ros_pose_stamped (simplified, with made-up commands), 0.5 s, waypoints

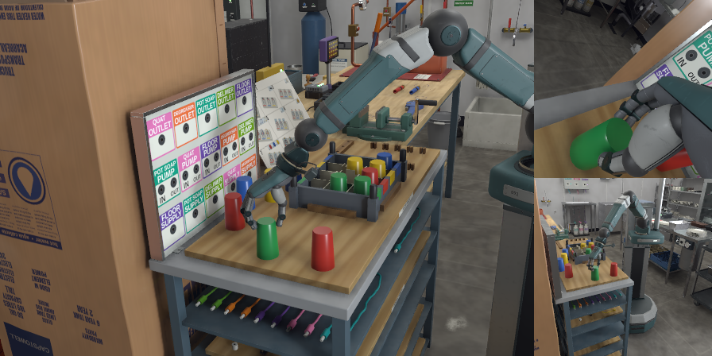R 562 -434 106, 0 0 -100, 74 -67 0, 44, tips 15 17 124, 24 76 125, 6 75 125. Base. Camera 1341 450 689, -62 -69 -37, -73 68 -5
pose: {position: {x: 0.5616, y: -0.4335, z: 0.1060}, orientation: {x: -0.914, y: -0.405, z: 0.000, w: 0.001}}
gripper: {position: 0.0437}
thumb: {thumb_x: 0.0154, thumb_y: 0.0168, thumb_z: 0.1243}
index: {index_x: 0.0236, index_y: 0.0756, index_z: 0.1252}
middle: {middle_x: 0.0062, middle_y: 0.0754, middle_z: 0.1251}
base: {forward: 0.0000, left: 0.0000, turn_left: 0.000}

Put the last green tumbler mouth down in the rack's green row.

pose: {position: {x: 0.5616, y: -0.4336, z: 0.1060}, orientation: {x: -0.915, y: -0.405, z: 0.000, w: 0.001}}
gripper: {position: 0.0250}
thumb: {thumb_x: 0.0163, thumb_y: 0.0291, thumb_z: 0.1225}
index: {index_x: 0.0237, index_y: 0.0707, index_z: 0.1243}
middle: {middle_x: 0.0061, middle_y: 0.0705, middle_z: 0.1245}
base: {forward: 0.0001, left: 0.0000, turn_left: 0.000}
